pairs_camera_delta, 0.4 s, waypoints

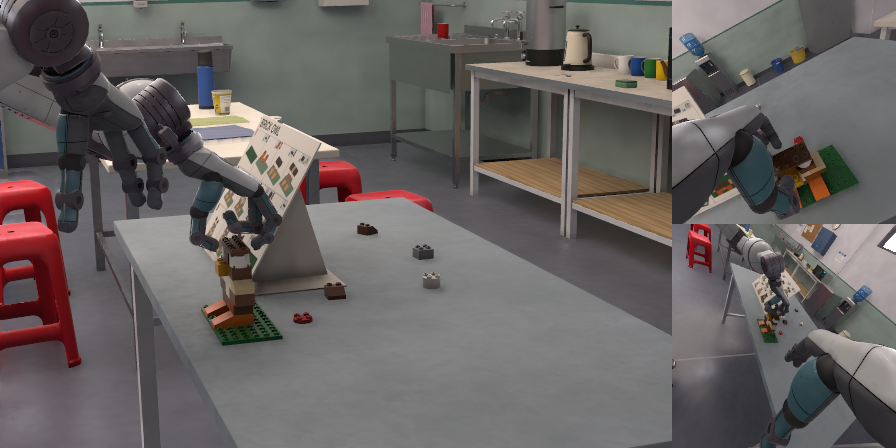R -266 -22 1294, 3 97 22, 43 -21 88, 119, tips 21 -14 152, 30 130 154, 6 130 155. L -163 40 1791, 2 100 8, -95 4 -30, 32, tips 24 -22 136, 24 -94 138, 9 -54 93. Base. Camera 554, -2 -98 -22

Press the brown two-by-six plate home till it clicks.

R: position x=+0 y=+0 z=+0 thumb thumb_x=+0 thumb_y=+0 thumb_z=+0 index index_x=+0 index_y=+0 index_z=+0 middle middle_x=+0 middle_y=+0 middle_z=+0 | L: position x=+8 y=-18 z=-2 rotation rx=+2.4 ry=+0.2 rz=-0.8 grip=+1 thumb thumb_x=+0 thumb_y=+0 thumb_z=+0 index index_x=+0 index_y=+0 index_z=+0 middle middle_x=+0 middle_y=+1 middle_z=+0 | base forward=+0 left=+0 turn_left=+0.0
